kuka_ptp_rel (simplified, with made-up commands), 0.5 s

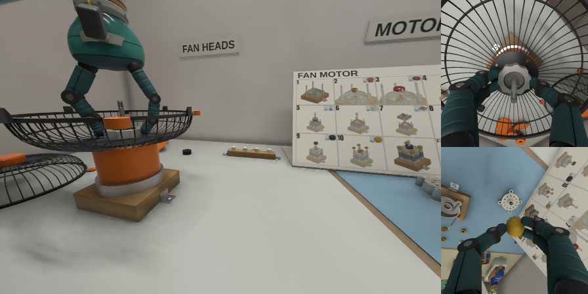R joints 88 90 -38 118 91 -97 19, 486 -320 209, 31 -5 -95, 81 53 24, 23, tips 0 -21 145, 12 19 146, -12 20 146. L joints 80 79 -35 129 -79 104 -163, 385 244 130, 0 0 -100, -60 80 0, 48, tips 0 33 145, 12 -32 146, -12 -31 146. Torso joints 408. Base. Head 15 16. Camera 190 24 163, 93 25 -27, 26 -97 0

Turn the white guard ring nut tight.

R: PTP_REL {A1 0.03, A2 -0.08, A3 -0.04, A4 -0.07, A5 -0.05, A6 -0.04, A7 -0.01}
R: GRIP(8.4)
L: PTP_REL {A1 0.03, A2 0.05, A3 -0.08, A4 0.06, A5 -0.08, A6 -0.09, A7 1.35}
L: GRIP(57.4)
L: SET_thumb({thumb_x 0.0, thumb_y 22.1, thumb_z 4.0})
L: SET_index({index_x 0.0, index_y -19.5, index_z 3.0})
L: SET_middle({middle_x 0.0, middle_y -18.6, middle_z 2.9})
